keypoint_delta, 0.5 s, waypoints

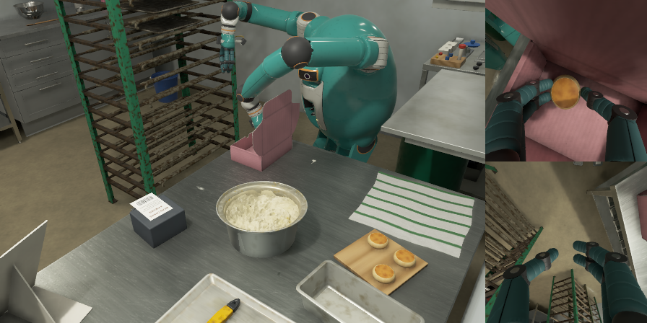R -100 551 1655, -16 98 -6, 39 0 -92, 22, tips 0 -20 145, 12 18 146, -12 18 146. L 91 758 1334, 43 90 -10, -29 3 -96, 42, tips 0 30 145, 12 -28 146, -12 -30 146. Base. Camera 790, -2 53 85, 100 4 0

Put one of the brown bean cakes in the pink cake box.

R500500500t500500499i500500500m500500500 L501508500497500494501499506t500504500i500496500m500495500
